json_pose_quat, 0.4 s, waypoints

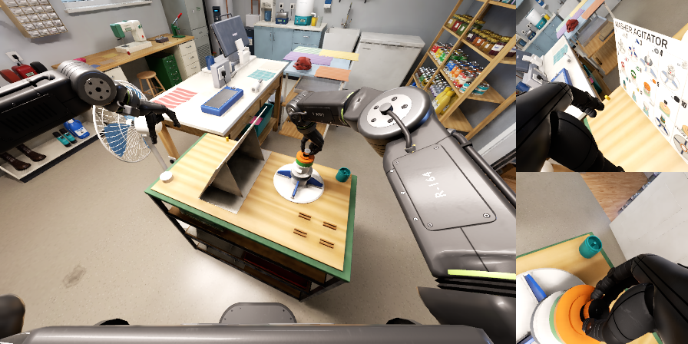R 644 -196 212, 1 17 -98, -5 -98 -17, 19, tips 13 23 104, 20 54 104, 5 55 105, -9 34 48, -18 34 43. L 574 282 353, 1 -1 -100, -90 43 -1, 80, tips 12 7 104, 20 -86 105, 6 -85 105, -8 -34 55, -18 -33 50. Base. Head 0 49. Camera 134 1 669, 66 0 -75, 0 -100 0
{"right": {"position": [0.644, -0.196, 0.212], "rotation": [0.088, -0.996, 0.026, -0.002], "gripper": 0.019, "thumb": [0.013, 0.023, 0.104], "index": [0.020, 0.054, 0.104], "middle": [0.005, 0.055, 0.105], "ring": [-0.009, 0.034, 0.048], "little": [-0.018, 0.034, 0.043]}, "left": {"position": [0.574, 0.282, 0.353], "rotation": [0.001, -0.536, 0.844, -0.006], "gripper": 0.080, "thumb": [0.012, 0.007, 0.104], "index": [0.020, -0.086, 0.105], "middle": [0.006, -0.085, 0.105], "ring": [-0.008, -0.034, 0.055], "little": [-0.018, -0.033, 0.050]}, "base": [0.000, 0.000, 0.000], "head": [-0.002, 0.848]}

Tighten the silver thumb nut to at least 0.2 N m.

{"right": {"position": [0.643, -0.195, 0.213], "rotation": [0.091, -0.989, -0.117, 0.011], "gripper": 0.022, "thumb": [0.013, 0.022, 0.104], "index": [0.020, 0.056, 0.105], "middle": [0.006, 0.057, 0.105], "ring": [-0.008, 0.034, 0.048], "little": [-0.017, 0.033, 0.043]}, "left": {"position": [0.574, 0.282, 0.352], "rotation": [0.000, -0.536, 0.844, -0.006], "thumb": [0.012, 0.006, 0.104], "index": [0.020, -0.085, 0.105], "middle": [0.005, -0.086, 0.106], "little": [-0.017, -0.033, 0.050]}, "head": [0.000, 0.848]}
